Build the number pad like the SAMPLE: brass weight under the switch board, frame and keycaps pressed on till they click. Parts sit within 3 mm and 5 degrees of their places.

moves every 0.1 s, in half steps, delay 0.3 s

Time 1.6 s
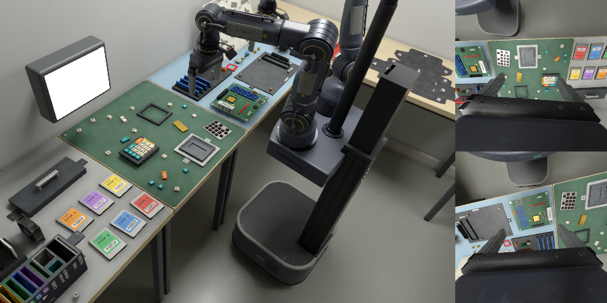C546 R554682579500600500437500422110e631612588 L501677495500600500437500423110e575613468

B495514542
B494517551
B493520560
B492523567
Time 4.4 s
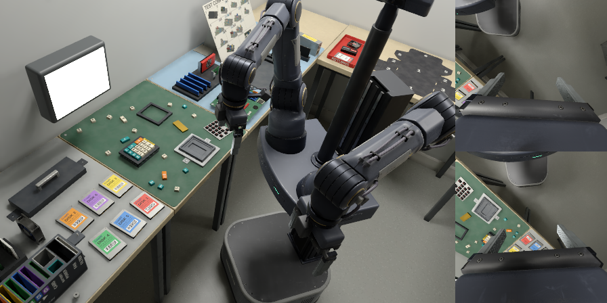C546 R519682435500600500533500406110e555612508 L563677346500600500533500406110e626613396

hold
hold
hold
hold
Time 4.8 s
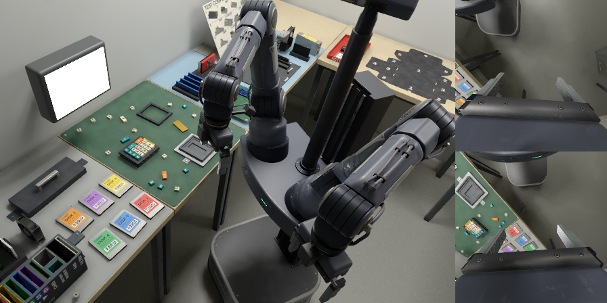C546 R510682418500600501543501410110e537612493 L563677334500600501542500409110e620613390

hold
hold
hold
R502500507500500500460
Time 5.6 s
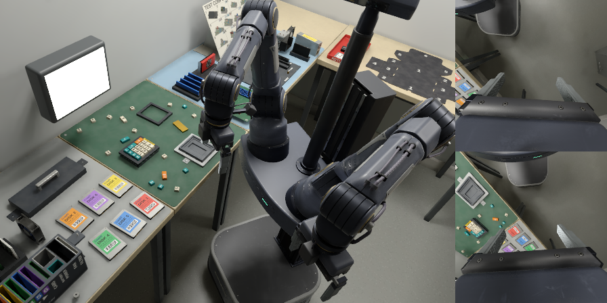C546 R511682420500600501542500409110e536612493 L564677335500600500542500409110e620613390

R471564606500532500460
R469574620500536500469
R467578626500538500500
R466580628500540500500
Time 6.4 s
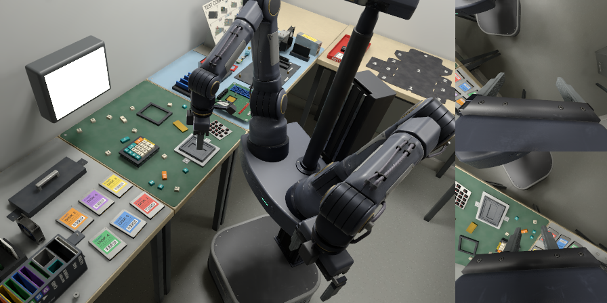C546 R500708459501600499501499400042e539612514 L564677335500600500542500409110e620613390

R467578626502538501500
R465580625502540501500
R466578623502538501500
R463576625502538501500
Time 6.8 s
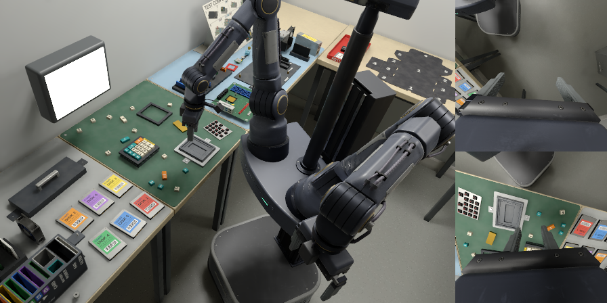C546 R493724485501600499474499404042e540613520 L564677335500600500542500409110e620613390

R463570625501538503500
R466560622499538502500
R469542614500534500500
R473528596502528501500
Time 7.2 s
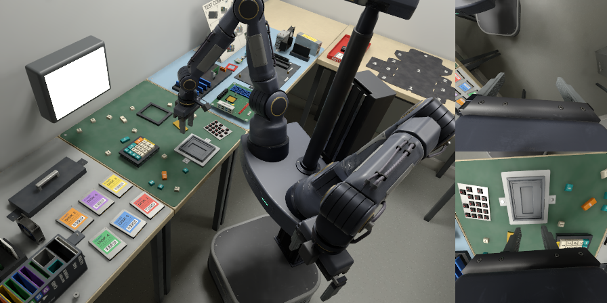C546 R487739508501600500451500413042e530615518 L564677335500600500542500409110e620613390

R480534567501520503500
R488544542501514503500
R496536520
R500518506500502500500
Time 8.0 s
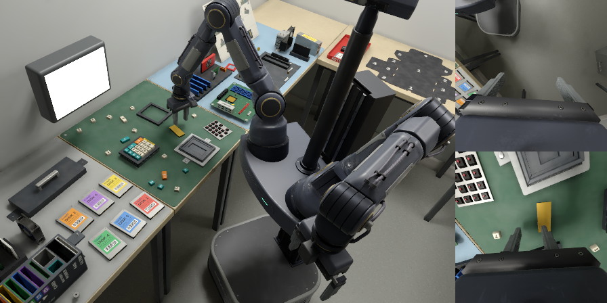C546 R480756537500600500426500432042e511627524 L564677336500600500542500409110e620613390

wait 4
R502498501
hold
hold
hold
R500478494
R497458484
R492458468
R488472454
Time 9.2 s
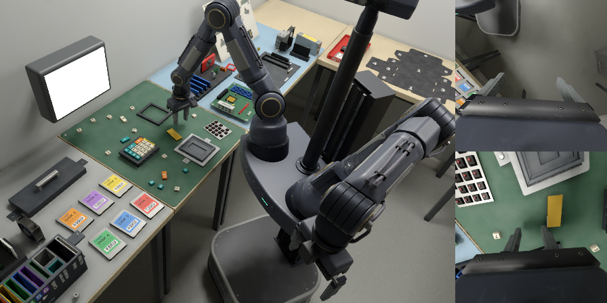C546 R480756537500600500426500432042e511627524 L564677336500600500542500409110e620613390

R485492449
R485508451
R489528463
R494540475500500500500
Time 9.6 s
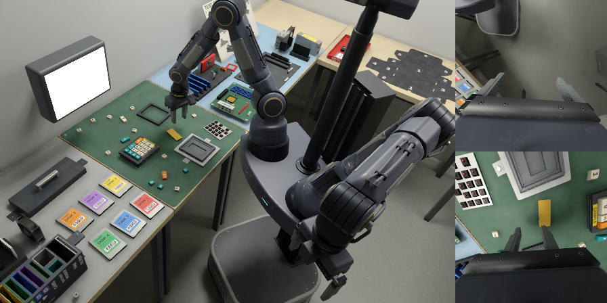C546 R478749531500600500426500432042e516623520 L564677335500600500542500409110e620613390

R497534489
R501516498
R502504501
hold
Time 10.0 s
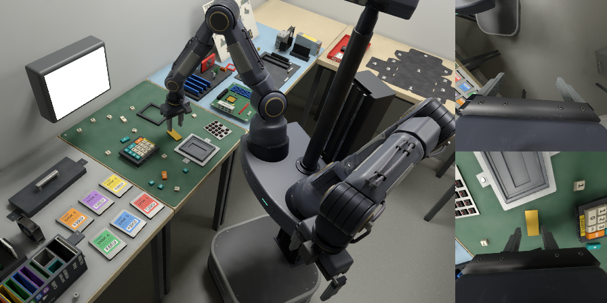C546 R475754522500600500426500432042e510626515 L564677335500600500542500409110e620613390

hold
hold
hold
hold
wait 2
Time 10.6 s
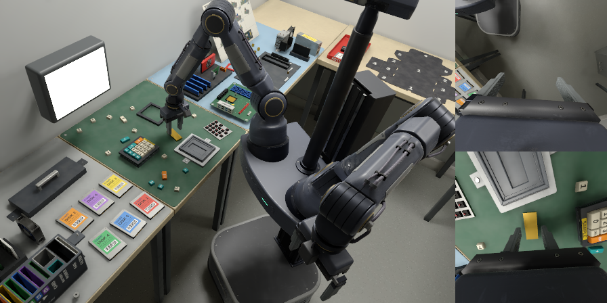C546 R475756522500600500426500432042e508627515 L564677335500600500542500409110e620613390

hold
R501512503
R501522503
R501526503
R502522501
R502516501
R502508501
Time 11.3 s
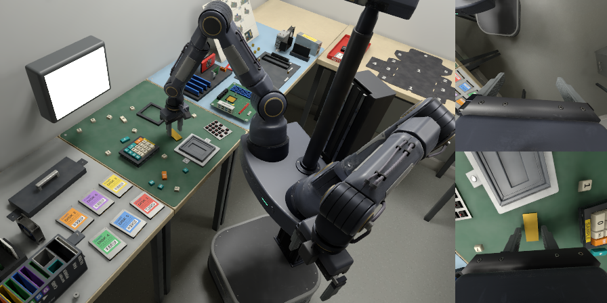C546 R475759522500600500426500432042e506629515 L564677335500600500542500409110e620613390

hold
hold
R502498501502500501460
R502498501502500501460
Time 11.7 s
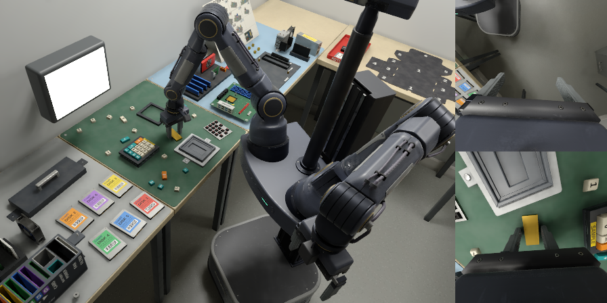C546 R475762522500600500426500432042e503631516 L564677335500600500542500409110e620613390

R500498500500500500460
hold
R502500501500500500466
hold
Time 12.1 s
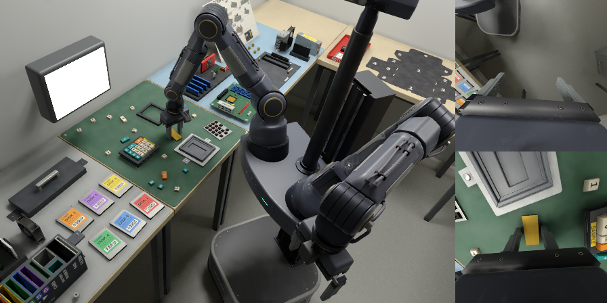C546 R475762522500600501426501432041e503631515 L564677335500600500542500409110e620613390

R502498501
R502486501
R503472499
R510452495500498500500
R521436488500494500500
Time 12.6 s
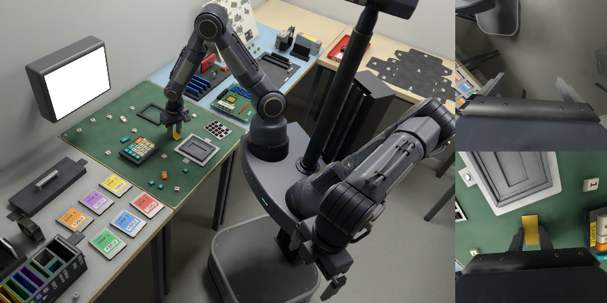C546 R475762522500600501426501433029e503631515 L564677335500600500542500409110e620613390

R538444475500490500500
R553462461500486500500
R567480450500480500500
R574492447500478500500
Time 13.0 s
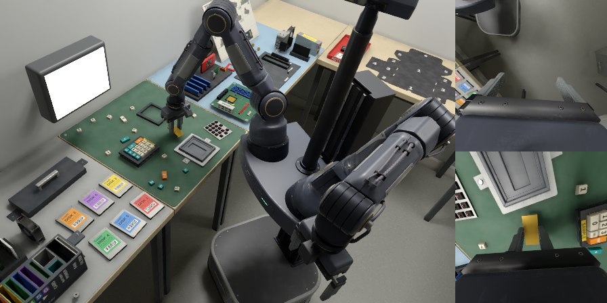C546 R476753521500600501428500431029e511625514 L564677336500600500542500409110e620613390

R572502448500480500500
R561508455498482499500
R547518467499486497500
R530524480500492500500
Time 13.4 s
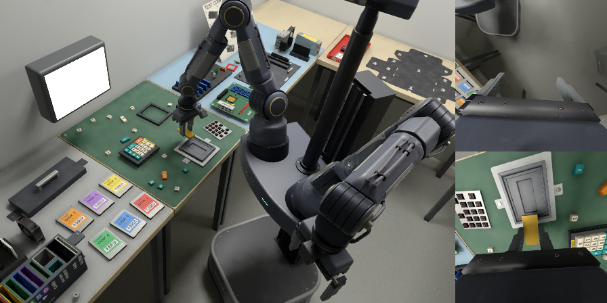C546 R489748511500600501437500422029e521618512 L564677335500600500542500409110e620613390

R513520492500496500500
R505512497
hold
R501500503
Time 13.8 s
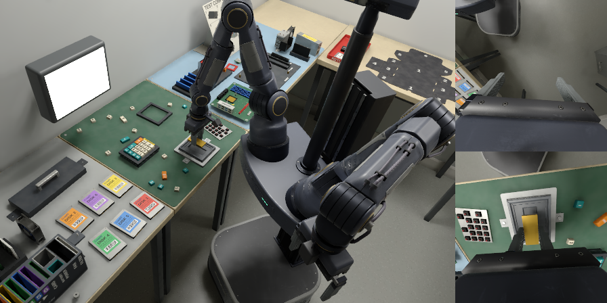C546 R498751504500600501445501417029e521618507 L564677335500600500542500409110e620613390

hold
hold
hold
hold
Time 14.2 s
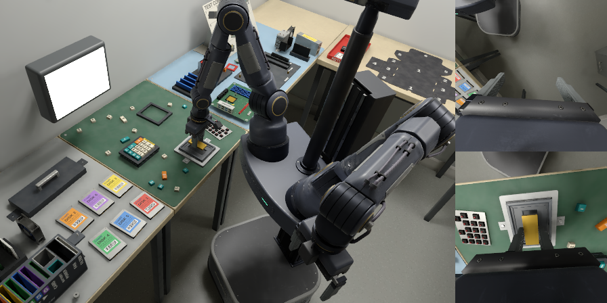C546 R499754503500600501446501416029e518619507 L564677335500600500542500409110e620613390

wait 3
R502510501
R503522499
R503528499
R502522501
R502514501
R502508501497500501510
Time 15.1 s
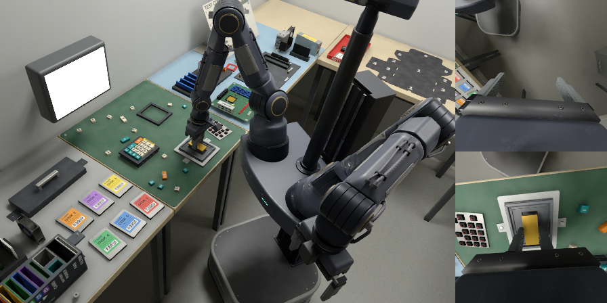C546 R499757503500600501446501416029e515621506 L564677335500600500542500409110e620613390

hold
R501500503500500500500
hold
hold
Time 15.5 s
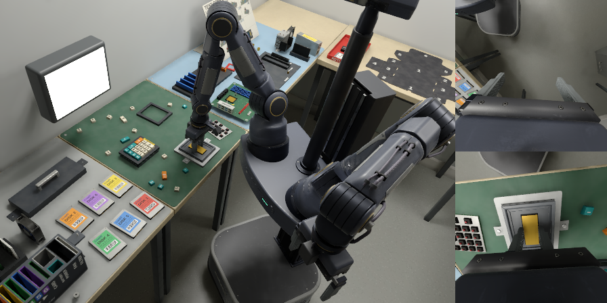C546 R500760503500600500446500416029e511624505 L564677335500600500542500409110e620613390

hold
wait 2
R502480501
R502460501500500500540
R509450511500500500540
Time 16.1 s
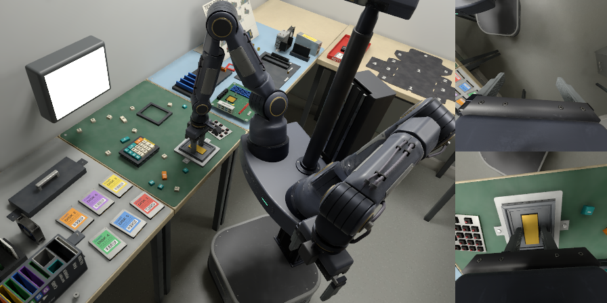C546 R499760503500600500446500416039e511624505 L564677335500600500542500409110e620613390

R517456526500504500540
R530468550500508500540
R542478571500510500540
R554488591500514500535
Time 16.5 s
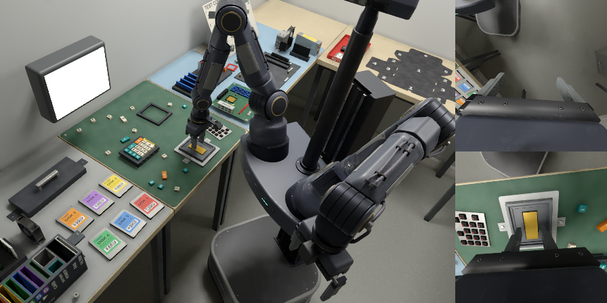C546 R500755503500600500446500416039e519619508 L564677335500600500542500409110e620613390

R559498602500516500500
R557506597500516500500
R552514586502514501500
R536530562503510499500
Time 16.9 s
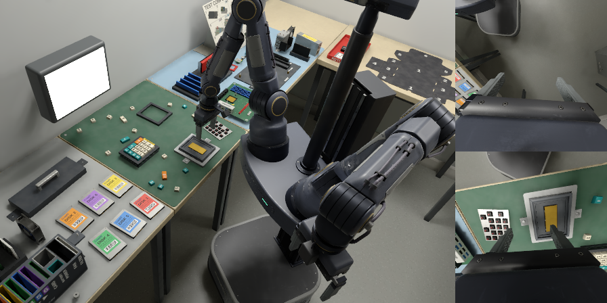C546 R508748517500600500440500420080e532615519 L564677335500600500542500409110e620613390

R524542537
R511536518
R504520508
hold
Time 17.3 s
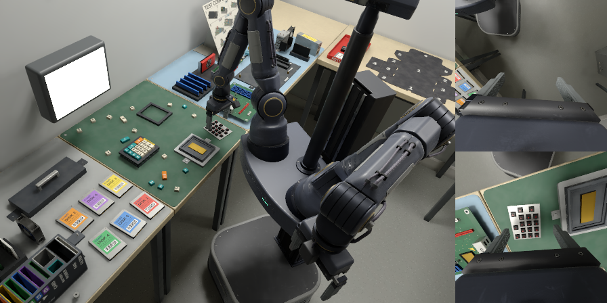C546 R519751534500600500432499426092e534616527 L564677336500600500542500409110e620613390

hold
hold
R502500501500502500500
hold
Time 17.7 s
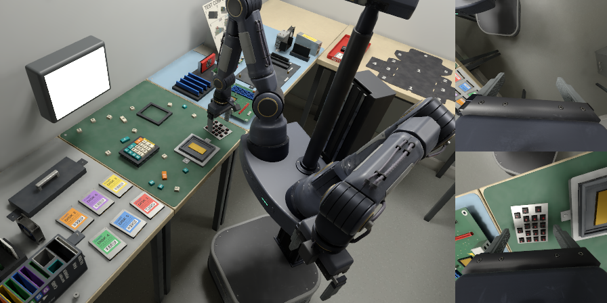C546 R520756536500600500432500427092e527620531 L564677336500600500542500409110e620613390

hold
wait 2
R503512499
R503522499499498502500
R502526501
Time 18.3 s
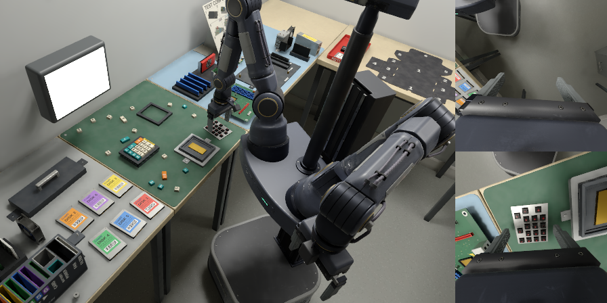C546 R520756536500600500431500427092e527620531 L564677336500600500542500409110e620613390

R499522502
R500516500
R501510498500500500481
hold
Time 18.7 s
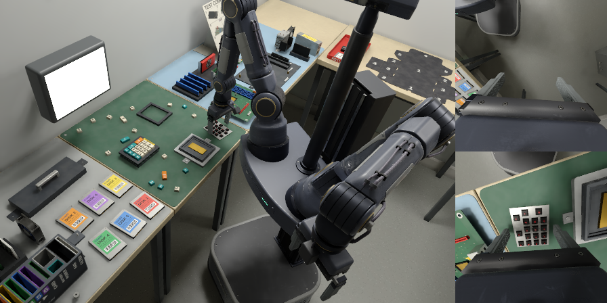C546 R520760536500600500432500427092e523623534 L564677336500600500542500409110e620613390

R502500501
hold
hold
hold
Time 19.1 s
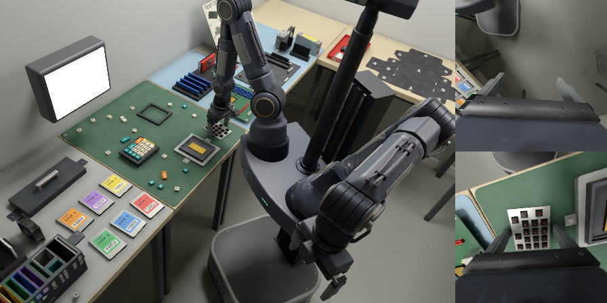C546 R520763536500600500432500427084e521626536 L564677336500600500542500409110e620613390

R500496500
R500486500
R500472500
R496454492500498500500
R489442482500496500500e563452449
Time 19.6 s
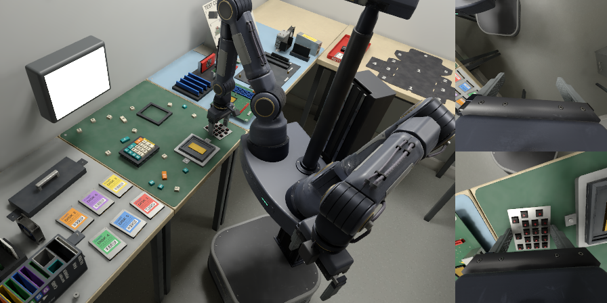C546 R520763536500600500432500427080e521626536 L564677336500600500542500409110e620613390

R477446461500494500500e564460460
R464458438500492500500e545476473
R450474416500488500500e506490468
R442488401500484500500e473498453
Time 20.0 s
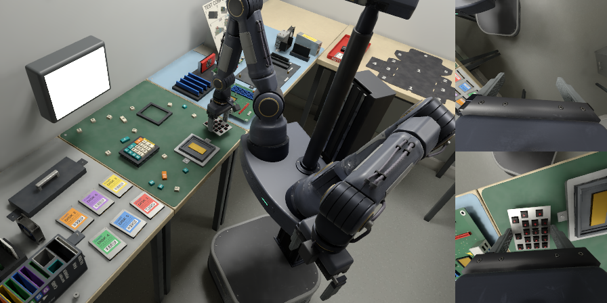C546 R519754534500600500433500426080e530618528 L564677336500600500542500409110e620613390

R443500399500484500500e453506445
R448506407497486501500e451510444
R463516433497490501500e452514453
R475524454497494501500
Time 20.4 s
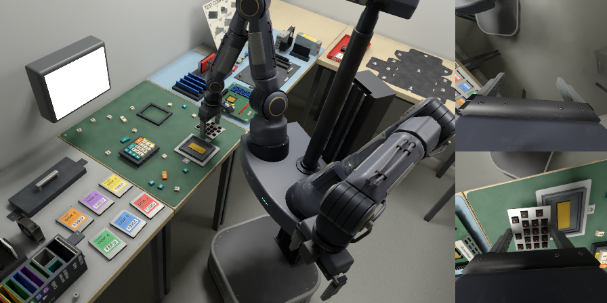C546 R509748518500600501439501420080e532615520 L564677336500600500542500409110e620613390

R489524477
R494516492
R500508500500498500500
hold
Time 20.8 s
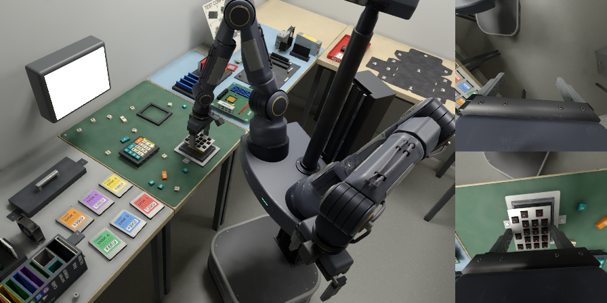C546 R500751504500600501446501416080e522618510 L564677335500600500542500409110e620613390

hold
hold
hold
hold
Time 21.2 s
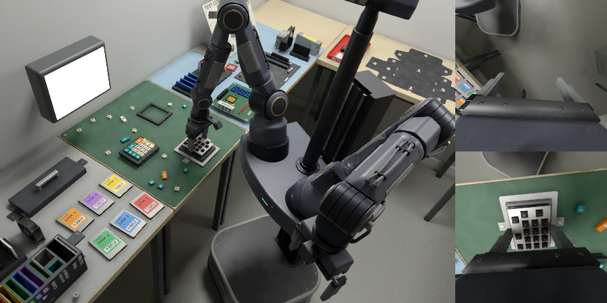C546 R500754502500600500447500415080e518619508 L564677335500600500542500409110e620613390

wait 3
R502506501
R504514501
R503516503
R501514503
R501510503
R502506501499502502510
